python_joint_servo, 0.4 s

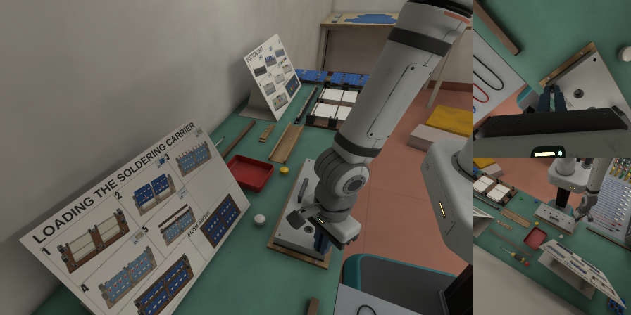R joints -35 36 124 0 19 -15, 412 247 850, 1 0 -100, 77 -64 0, 8. Torso joints 539. Base. Camera 451 613 1370, 30 -73 -61, -94 -33 -6
arm.servo_j([-0.614, 0.631, 2.165, -0.005, 0.338, -0.259])
arm.gripper.move(0.008)
torso.move(0.539)
base.move(0.000, 0.000, 0.000)

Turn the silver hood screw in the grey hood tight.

arm.servo_j([-0.618, 0.627, 2.171, -0.015, 0.341, 0.185])
arm.gripper.move(0.000)
